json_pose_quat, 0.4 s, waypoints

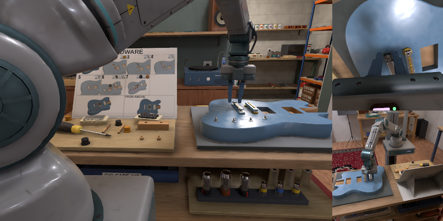R 613 -352 945, 0 0 -100, -21 -98 0, 23. Camera -96 -152 1134, 95 7 -31, 7 -100 -2
{"arm": {"position": [0.613, -0.352, 0.945], "rotation": [0.000, -0.995, 0.103, 0.001], "gripper": 0.023}}

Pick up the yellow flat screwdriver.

{"arm": {"position": [0.612, -0.345, 0.965], "rotation": [-0.002, -0.995, 0.101, 0.001], "gripper": 0.046}}
